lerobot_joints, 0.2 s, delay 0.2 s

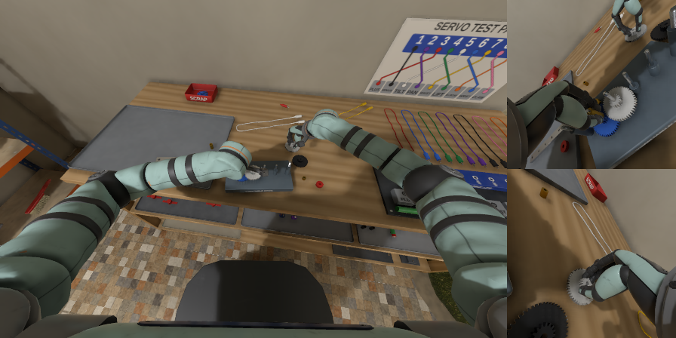R joints 61 41 -55 73 73 -56 30, 631 -157 18, 0 0 -100, 89 46 0, 11, tips 13 25 104, 20 48 106, 5 50 105. L joints 59 32 -60 113 63 -118 120, 471 46 62, 0 0 -100, -100 -4 0, 6, tips 12 -29 105, 20 -46 105, 6 -49 105. Torso joints 236. Base. Head 1 48. Camera 140 1 549, 56 1 -83, 1 -100 0
{"right_j1.pos": 61.0, "right_j2.pos": 41.4, "right_j3.pos": -55.4, "right_j4.pos": 73.0, "right_j5.pos": 72.6, "right_j6.pos": -56.1, "right_j7.pos": 30.4, "right_grip.pos": 14, "right_thumb_x.pos": 12.7, "right_thumb_y.pos": 25.3, "right_thumb_z.pos": 104.4, "right_index_x.pos": 20.4, "right_index_y.pos": 48.0, "right_index_z.pos": 105.7, "right_middle_x.pos": 5.4, "right_middle_y.pos": 49.9, "right_middle_z.pos": 105.1, "left_j1.pos": 58.5, "left_j2.pos": 32.4, "left_j3.pos": -60.4, "left_j4.pos": 113.0, "left_j5.pos": 63.4, "left_j6.pos": -117.8, "left_j7.pos": 119.6, "left_grip.pos": 8, "left_thumb_x.pos": 12.2, "left_thumb_y.pos": -28.8, "left_thumb_z.pos": 104.6, "left_index_x.pos": 19.8, "left_index_y.pos": -45.7, "left_index_z.pos": 104.9, "left_middle_x.pos": 5.6, "left_middle_y.pos": -49.5, "left_middle_z.pos": 105.1, "t1.pos": 235.9, "forward.pos": 0.0, "left.pos": 0.0, "turn_left.pos": 0.0, "pan.pos": 0.8, "tilt.pos": 48.0}

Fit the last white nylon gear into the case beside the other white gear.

{"right_j1.pos": 61.3, "right_j2.pos": 41.5, "right_j3.pos": -55.4, "right_j4.pos": 73.3, "right_j5.pos": 72.7, "right_j6.pos": -56.5, "right_j7.pos": 30.7, "right_grip.pos": 0, "right_thumb_x.pos": 13.8, "right_thumb_y.pos": 37.2, "right_thumb_z.pos": 100.6, "right_index_x.pos": 19.1, "right_index_y.pos": 42.4, "right_index_z.pos": 103.8, "right_middle_x.pos": 5.2, "right_middle_y.pos": 45.5, "right_middle_z.pos": 103.2, "left_j1.pos": 59.0, "left_j2.pos": 32.4, "left_j3.pos": -59.8, "left_j4.pos": 113.5, "left_j5.pos": 64.8, "left_j6.pos": -119.2, "left_j7.pos": 120.2, "left_grip.pos": 13, "left_thumb_x.pos": 12.3, "left_thumb_y.pos": -25.9, "left_thumb_z.pos": 105.0, "left_index_x.pos": 20.1, "left_index_y.pos": -48.3, "left_index_z.pos": 105.2, "left_middle_x.pos": 5.5, "left_middle_y.pos": -52.2, "left_middle_z.pos": 105.4, "t1.pos": 235.8, "forward.pos": 0.0, "left.pos": 0.0, "turn_left.pos": 0.0, "pan.pos": 0.8, "tilt.pos": 48.0}
